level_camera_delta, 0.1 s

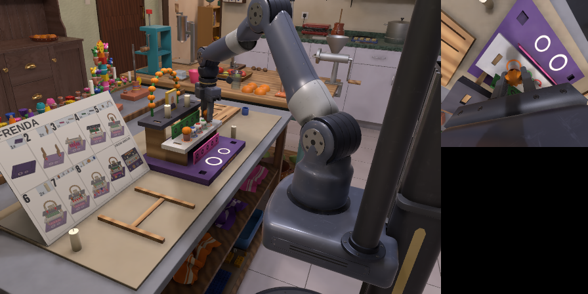R -35 448 1187, -1 100 -1, 58 0 -81, 29. Base. Camera 595, 2 44 90, 100 -4 0

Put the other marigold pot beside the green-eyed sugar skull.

R500502500500500500496 B500500500
